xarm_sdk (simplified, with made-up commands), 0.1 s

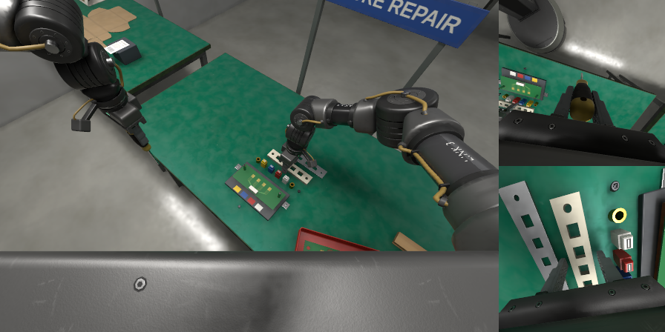R 543 -161 795, 0 0 -100, -74 68 0, 55. L 471 301 1075, -1 0 -100, 60 80 0, 32. Base. Head 0 60. Camera 117 0 1529, 50 0 -87, 0 -100 0
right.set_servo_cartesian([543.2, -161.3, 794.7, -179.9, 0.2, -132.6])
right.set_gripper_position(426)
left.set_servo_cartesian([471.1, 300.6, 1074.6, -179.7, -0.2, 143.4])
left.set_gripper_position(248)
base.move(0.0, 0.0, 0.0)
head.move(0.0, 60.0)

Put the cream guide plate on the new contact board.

right.set_servo_cartesian([543.3, -161.2, 794.5, -179.9, 0.3, -132.6])
right.set_gripper_position(285)
left.set_servo_cartesian([471.0, 300.6, 1074.8, -179.7, -0.2, 143.4])
left.set_gripper_position(0)
